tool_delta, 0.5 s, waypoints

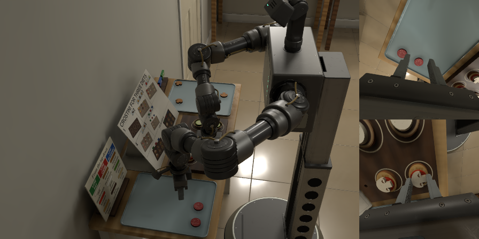R 62 1284 1261, 0 100 1, 98 0 -21, 33. L -62 1211 996, 0 100 0, -14 0 99, 42. Base. Camera 1346, -3 65 76, 100 5 0

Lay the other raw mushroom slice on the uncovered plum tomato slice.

R500500506500500500499 L500501500500501500500 B500500500
